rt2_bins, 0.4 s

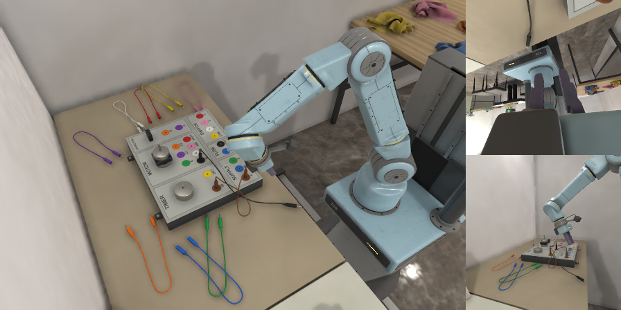R 404 -137 160, -46 7 -89, -20 -98 2, 23. Base. Camera 795 353 918, -32 -59 -74, -87 49 -2

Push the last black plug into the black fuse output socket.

0 119 150 96 137 162 87 174 128 128 128
